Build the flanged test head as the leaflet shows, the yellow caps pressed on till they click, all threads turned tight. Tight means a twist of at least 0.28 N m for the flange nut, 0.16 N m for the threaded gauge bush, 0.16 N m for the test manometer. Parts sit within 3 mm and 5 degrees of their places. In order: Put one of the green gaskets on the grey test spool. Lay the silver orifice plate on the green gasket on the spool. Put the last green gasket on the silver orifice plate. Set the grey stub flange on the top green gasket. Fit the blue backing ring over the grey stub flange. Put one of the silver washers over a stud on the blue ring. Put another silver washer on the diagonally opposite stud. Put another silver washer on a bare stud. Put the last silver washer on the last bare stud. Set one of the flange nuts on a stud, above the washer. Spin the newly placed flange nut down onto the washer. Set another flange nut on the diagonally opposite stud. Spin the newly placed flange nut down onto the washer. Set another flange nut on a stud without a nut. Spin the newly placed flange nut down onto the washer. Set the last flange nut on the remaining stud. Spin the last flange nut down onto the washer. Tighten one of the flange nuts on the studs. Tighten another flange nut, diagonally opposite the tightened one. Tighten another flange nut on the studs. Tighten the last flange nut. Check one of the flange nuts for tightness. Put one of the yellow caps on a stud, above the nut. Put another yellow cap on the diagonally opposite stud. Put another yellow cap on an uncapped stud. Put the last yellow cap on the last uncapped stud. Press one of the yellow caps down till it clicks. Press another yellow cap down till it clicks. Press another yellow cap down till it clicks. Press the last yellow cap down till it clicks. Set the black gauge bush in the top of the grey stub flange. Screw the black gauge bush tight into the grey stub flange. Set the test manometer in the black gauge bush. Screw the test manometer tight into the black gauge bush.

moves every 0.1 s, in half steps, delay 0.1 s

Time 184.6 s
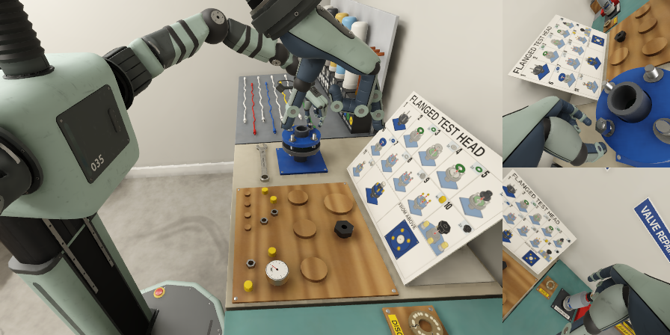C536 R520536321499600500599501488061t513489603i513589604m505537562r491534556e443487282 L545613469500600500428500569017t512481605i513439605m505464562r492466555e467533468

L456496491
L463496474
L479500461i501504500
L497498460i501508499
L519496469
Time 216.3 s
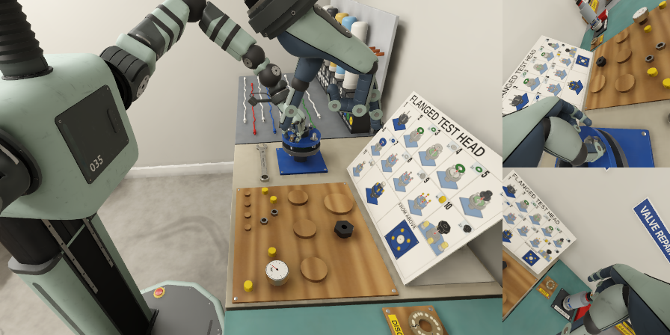C536 R519536321499600500599501488061t513489603i513589604m505537562r491534556e443487282 L526613443500600500428500570019t514483605i513440606m505463562r492466555e457520471

L519496533
L503498540t493494500
L479498530t496495499
L464496514t499499500
L458496492
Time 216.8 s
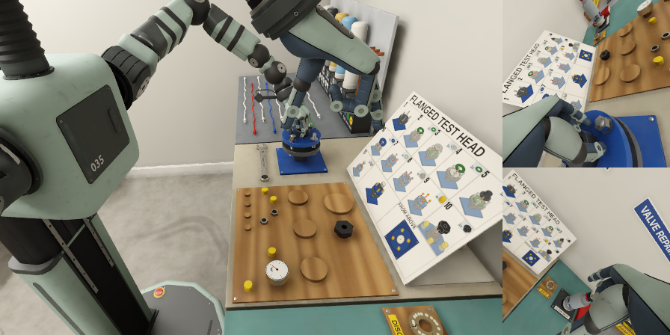C536 R520536321499600500599501488061t513489603i513589604m505537562r491534556e443487282 L527613451500600500428500570017t512481605i512439606m505463562r492466555e454520473

L462498476t501501500
L476500462
L495500459i502507499
L517498468i501505499
L533498483i500502500
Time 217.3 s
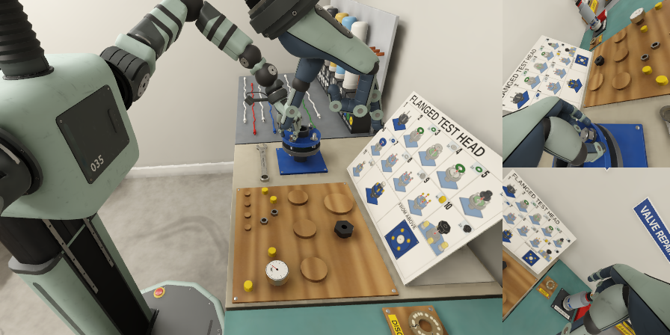C536 R519536321500600500599501488061t513489603i513589604m505537562r491534556e443487282 L523613444500600500428500570018t512482604i513439605m505463562r492466555e454519472

L535500503
L530498521i500499500
L518496535t496497500
L504496538t493494500e494512510
L494500526t497495499e489508511
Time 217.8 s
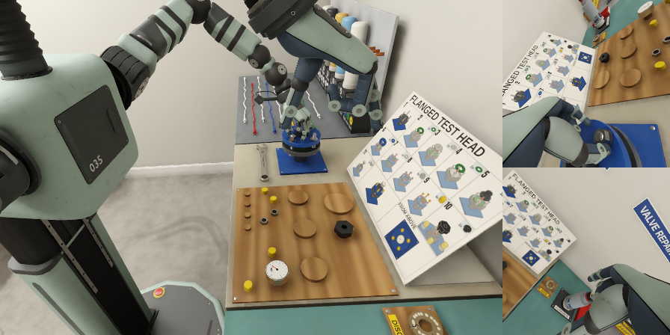C536 R519536321499600500599501488061t513489603i513589604m505537562r491534556e443487282 L529613448500600500428500570020t513484605i513439605m505463562r492466555e457521471

Lt500498499e496504505
Lt501500500
L497496497
L496496499
L483498504
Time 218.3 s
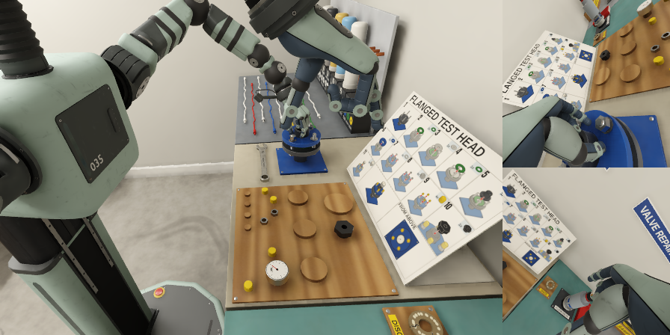C536 R519536321500600500599501488061t513489603i513589604m505537562r491534556e443487282 L529613450500600500428501570018t512482605i513439605m505463563r492466555e456521472

L466498504
L460498493
L464496477
L477498461i500503500
L493500458i501507500
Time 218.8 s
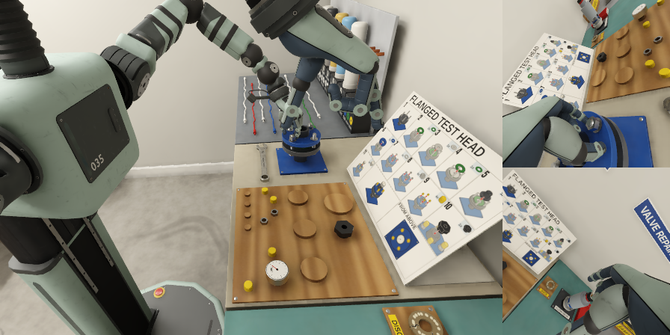C536 R520536321499600500599501488061t513489603i513589604m505537562r491534556e443487282 L522613448501600500428501570021t512482605i512434605m505463563r492466555e451519474

L517498468i501505500
L533498483i500502500
L537500504
L530500521
L519496533
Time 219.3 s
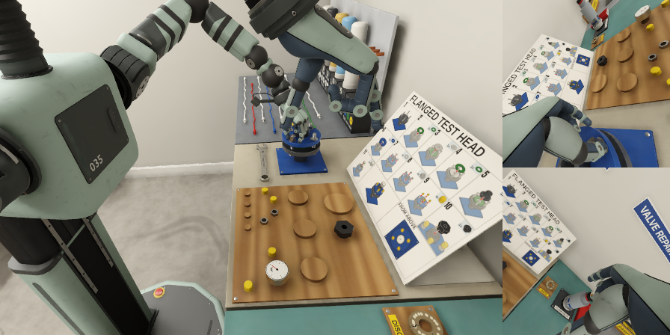C536 R519536321499600500599501488061t513489603i513589604m505537562r491534556e443487282 L528614444500600500428500570022t518486605i513440605m505463562r492466555e458520471

L502496538t493494499
L479498530t496494499
L464498516t499498500e469500518
L457496494t501500500e471496514
L462496476t501501500e482496508
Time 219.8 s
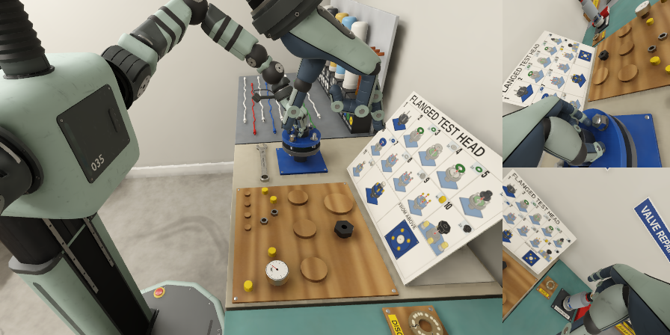C536 R519536321499600500599501488061t513489603i513589604m505537562r491534556e443487282 L524613451501600500428501569018t512481605i512437606m505463562r492466555e452521474

L477500461e498496499
L493500458i502507499
L517498468i501505499
L533498483i500501500
L535500503
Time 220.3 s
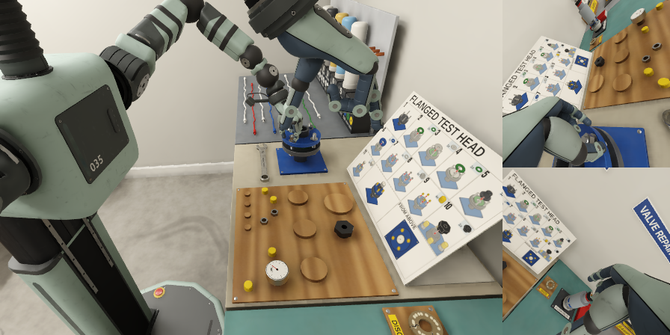C536 R519536321500600500599500488061t513489603i513589604m505537562r491534556e443487282 L524613443500600500428500570017t512482604i513440605m505463562r492466555e455520472

L530498521
L518496535
L504498538t493494500
L480498529t496495499
L464498516t499498500
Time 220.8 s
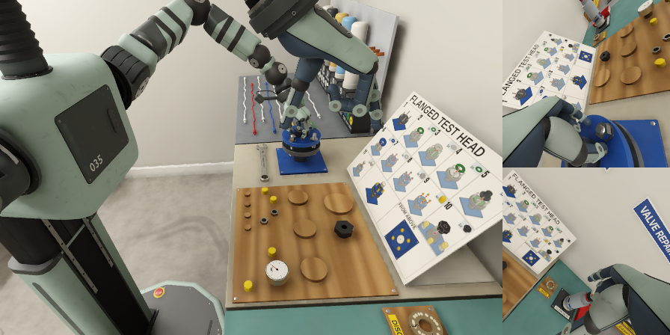C536 R520536321499600500599501488061t513489603i513589604m505537562r491534556e443487282 L529614450500600500428500570018t512482605i513439605m505463562r492466555e456521473

L459496494t501500500
L464496477
L477498461
L493500458i502507499
L515498467
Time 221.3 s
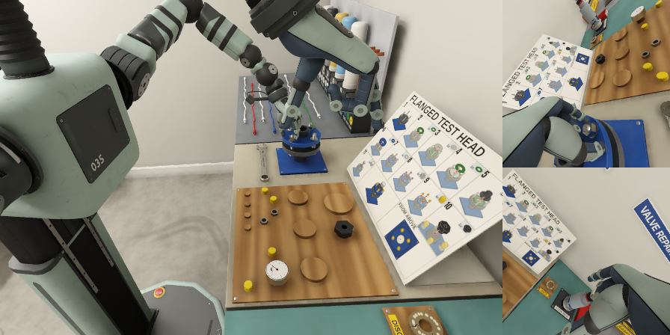C536 R519536321499600500599501488061t513489603i513589604m505537562r491534556e443487282 L522614446500600500428500570018t513481605i512438606m505463562r492466555e452519473

L533498483i500501500
L537500504
L530500521
L519496533e503512503
L503496540t492494499e491512512
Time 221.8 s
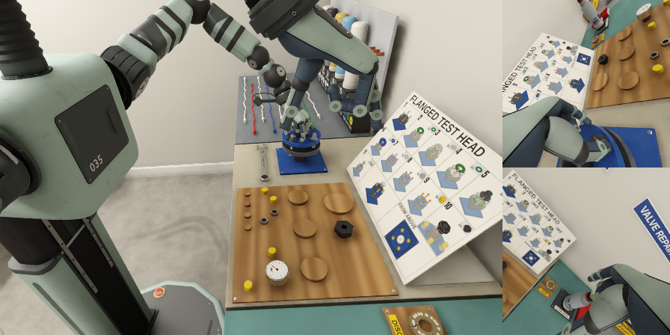C536 R519536321500600500599500488061t513489603i513589604m505537562r491534556e443487282 L529614446500600500428500569023t517487605i513439605m505463562r492466555e458521471

L479498530500500500500
L464498516t499499500
L458498492
L463496474
L476498462t501500500
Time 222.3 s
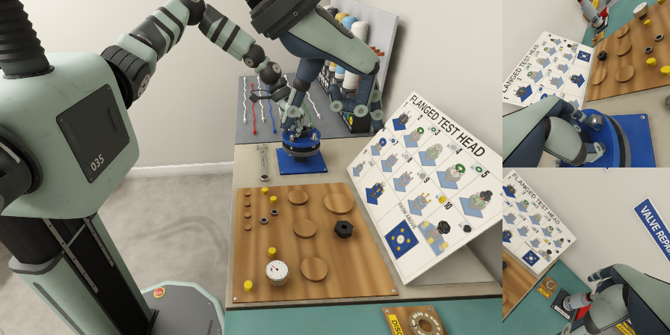C536 R519536321499600500599501488061t513489603i513589604m505537562r491534556e443487282 L524614450501600500428501569020t512482605i511435606m505463562r492466555e451521475

L495500459i502507499
L517498468
L533498483i500501500
L535500503
L530500521
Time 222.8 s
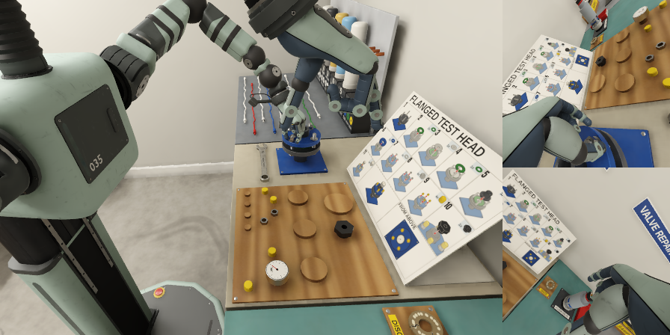C536 R519536321499600500599501488061t513489603i513589604m505537562r491534556e443487282 L526614443500600500428500570019t515484605i513440605m505463562r492466555e457520471

L518496535
L504496538t492494499
L494500526t495494499
L494498509t499498500
Lt501500500
